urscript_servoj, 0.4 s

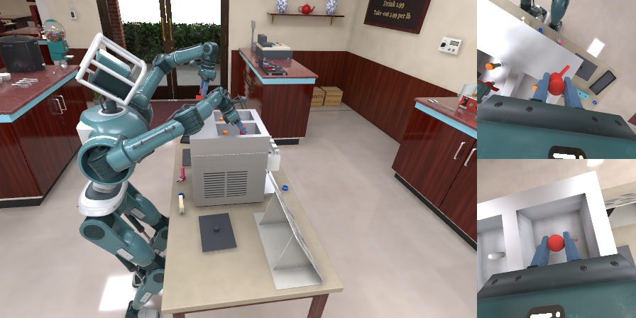R joints 114 -7 -101 66 84 -76 73, 568 109 389, 57 1 -82, 2 -100 0, 27. L joints 145 49 -118 86 134 -115 -124, 384 291 512, -20 -7 -98, -31 95 0, 27. Torso joints 364. Base. Camera 374 -1060 944, 13 85 -52, 99 -13 3
servoj([1.9910, -0.1268, -1.7582, 1.1461, 1.4649, -1.3328, 1.2824]) # right
rq_move(192) # right
servoj([2.5312, 0.8492, -2.0614, 1.5052, 2.3439, -2.0076, -2.1638]) # left
rq_move(192) # left
set_torso([0.364])
set_base([0.000, 0.000, 0.0000])

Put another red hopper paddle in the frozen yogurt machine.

servoj([1.9736, -0.1236, -1.7660, 1.1620, 1.4526, -1.3243, 1.2981]) # right
rq_move(255) # right
rq_move(254) # left
set_base([0.000, 0.000, -0.0001])
